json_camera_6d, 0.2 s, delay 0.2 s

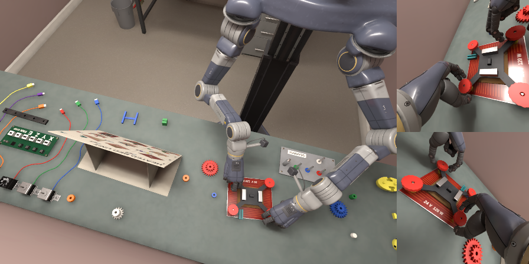R 149 194 892, -4 47 88, -1 88 -47, 46, tips 16 16 125, 24 77 126, 6 78 125, -10 41 60, -22 41 53. L 287 318 832, -3 47 88, 87 -42 25, 47, tips 15 -16 124, 24 -78 125, 6 -78 125, -10 -41 63, -21 -39 58. Base. Camera 921, 3 -47 -88
{"right": {"position": [0.149, 0.194, 0.892], "rotation": [0.999, 0.023, 0.029, -0.006, 0.884, -0.468], "gripper": 0.046, "thumb": [0.016, 0.016, 0.125], "index": [0.024, 0.077, 0.126], "middle": [0.006, 0.078, 0.125], "ring": [-0.010, 0.041, 0.060], "little": [-0.022, 0.041, 0.053]}, "left": {"position": [0.287, 0.318, 0.832], "rotation": [-0.485, -0.779, 0.398, 0.874, -0.415, 0.251], "gripper": 0.047, "thumb": [0.015, -0.016, 0.124], "index": [0.024, -0.078, 0.125], "middle": [0.006, -0.078, 0.125], "ring": [-0.010, -0.041, 0.063], "little": [-0.021, -0.039, 0.058]}, "base": [0.000, 0.000, 0.000]}

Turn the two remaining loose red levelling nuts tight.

{"right": {"position": [0.148, 0.194, 0.892], "rotation": [0.779, -0.540, 0.320, 0.626, 0.700, -0.343], "gripper": 0.047, "thumb": [0.016, 0.016, 0.124], "index": [0.024, 0.077, 0.126], "middle": [0.006, 0.077, 0.125], "ring": [-0.009, 0.039, 0.064], "little": [-0.021, 0.039, 0.059]}, "left": {"position": [0.286, 0.319, 0.832], "rotation": [-0.931, -0.336, 0.144, 0.364, -0.818, 0.445], "gripper": 0.047, "thumb": [0.015, -0.016, 0.124], "index": [0.024, -0.078, 0.125], "middle": [0.006, -0.078, 0.125], "ring": [-0.010, -0.041, 0.065], "little": [-0.021, -0.039, 0.059]}, "base": [0.000, 0.000, 0.000]}
